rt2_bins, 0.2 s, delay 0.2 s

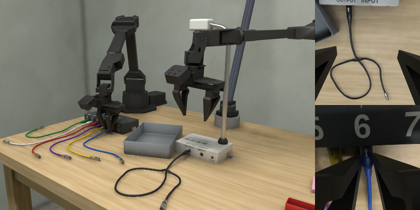R 391 -271 20, -2 -2 -100, -8 100 -2, 12. L 400 118 152, -1 -5 -100, -2 100 -5, 66. Camera 1057 577 378, -72 -65 -24, -67 74 0

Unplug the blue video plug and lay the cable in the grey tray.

0 138 132 153 127 131 135 231 128 128 128 128 128 128 0
